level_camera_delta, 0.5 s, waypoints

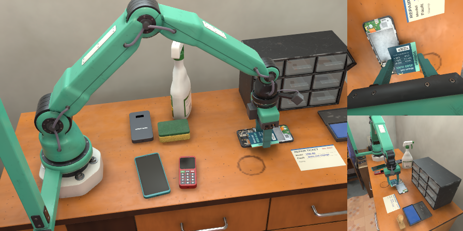R 206 766 848, 4 100 0, 11 0 -99, 60. Camera 815, -4 62 78, 100 6 0

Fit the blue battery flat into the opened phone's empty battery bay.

R541512549501500497495
